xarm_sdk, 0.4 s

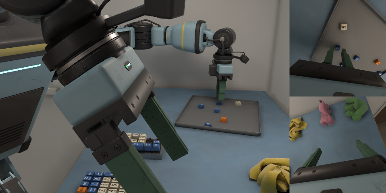R 690 -207 209, 52 22 -83, 39 -92 1, 110. L 461 646 39, 0 0 -100, 53 -85 0, 25. Base. Camera 805 -443 363, -50 82 -28, 85 52 1
right.set_servo_cartesian([690.2, -207.2, 209.3, 179.6, -34.4, 23.1])
right.set_gripper_position(850)
left.set_servo_cartesian([461.0, 645.8, 38.5, 180.0, 0.0, 32.0])
left.set_gripper_position(193)
base.move(0.0, 0.0, 0.0)

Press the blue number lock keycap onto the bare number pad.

right.set_servo_cartesian([690.4, -207.4, 209.7, 179.6, -34.4, 23.1])
left.set_servo_cartesian([461.2, 645.9, 31.6, 179.5, 0.0, 31.0])
base.move(0.1, 0.0, 0.0)
